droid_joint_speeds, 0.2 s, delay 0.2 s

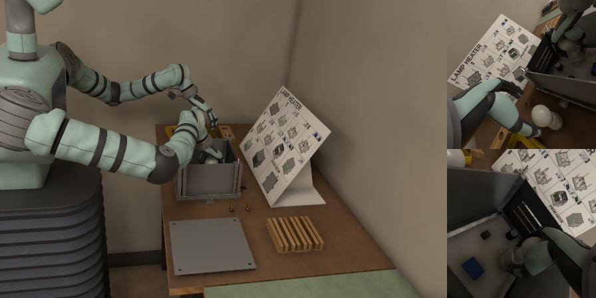R joints 70 14 -67 76 68 -95 97, 509 62 57, -16 -3 -99, 98 11 -16, 29, tips 13 17 104, 20 58 105, 6 59 105. L joints 31 46 -12 107 81 -96 38, 512 267 136, 0 -1 -100, -92 40 0, 68, tips 13 1 105, 20 -79 106, 5 -79 106. Torso joints 300. Base. Camera 287 -994 708, 22 86 -46, 98 -20 8

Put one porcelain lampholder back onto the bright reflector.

[-0.06, -0.01, -0.10, 0.21, -0.31, -0.19, 0.51, 0.83, 0.000, 0.000, 0.000, 0.000, 0.000, 0.000, 0.000, 0.000, 0.000, -0.01, 0.01, 0.01, 0.01, 0.00, 0.00, 0.00, 0.16, 0.000, 0.000, 0.000, 0.000, 0.000, 0.000, 0.000, 0.000, 0.000, 0.000, 0.000, 0.000, 0.00]
